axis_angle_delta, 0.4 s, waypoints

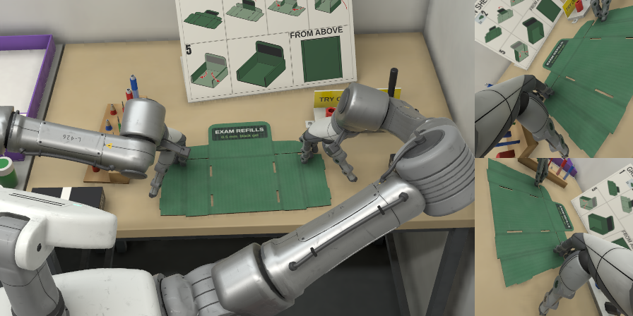R 467 -565 27, -8 -18 -98, 86 48 -16, 104, tips 9 -10 133, 25 112 135, 6 113 135, -11 113 131. L 533 -232 28, -7 17 -98, -83 54 15, 104, tips 9 10 133, 25 -112 135, 7 -113 135, -11 -113 131. Base. Camera -530 -152 1107, 70 -15 -70, -24 -97 -3

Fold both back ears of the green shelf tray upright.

right position: -1.3 1.0 0.3; rotation: 0.16 0.84 0.51 0.9; thumb: 0.0 0.0 0.0; index: 0.0 0.0 0.0; middle: 0.2 -0.1 0.1; ring: 0.0 0.0 0.0
left position: -1.5 1.1 0.3; rotation: 0.48 0.30 0.82 0.9; thumb: 0.0 0.0 0.0; middle: 0.0 0.2 0.0
base: 0.0 0.0 0.0
